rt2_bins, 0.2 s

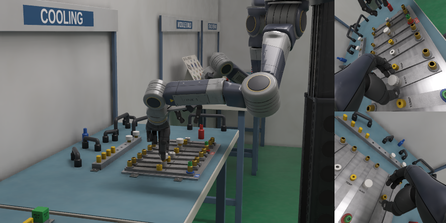R 364 -47 119, 1 0 -100, 98 -21 1, 35, tips 14 22 124, 23 71 125, 6 72 126, -10 41 63, -22 40 55. L 447 199 55, 1 1 -100, -1 100 1, 35, tips 17 -22 124, 24 -73 125, 6 -72 125, -10 -41 62, -22 -40 56. Base. Camera 379 1584 440, 4 -98 -18, -100 -4 0

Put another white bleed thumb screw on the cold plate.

0 116 106 134 128 127 129 163 128 128 128 128 128 128 129 128 128 128 128 129 129 127 130 128 128 127 128 128 189 162 128 128 128 128 128 128 128 128 128 128 128 129 129 128 129 128 128 128
